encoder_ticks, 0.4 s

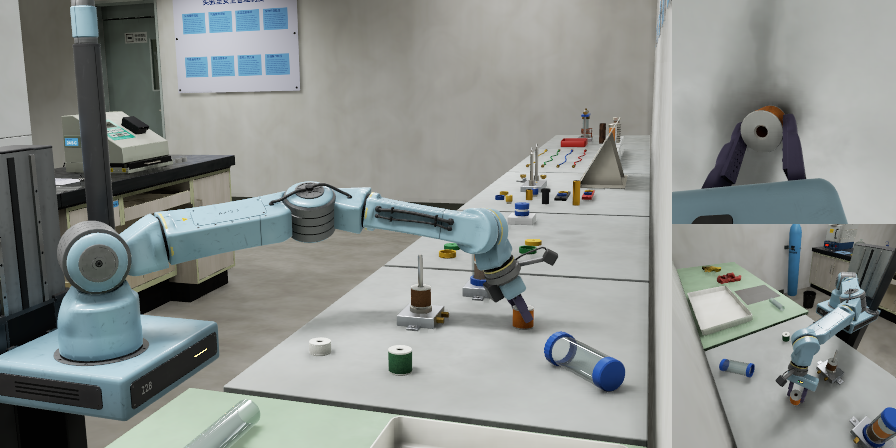R joints 135 -81 112 44 64 66 132, 767 367 30, 41 23 -88, 49 -87 0, 39. Torso joints 528. Camera 967 -1145 498, -35 92 -18, 93 36 -3
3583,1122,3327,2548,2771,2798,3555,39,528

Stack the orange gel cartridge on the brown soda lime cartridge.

3584,1133,3325,2548,2763,2811,3544,35,528
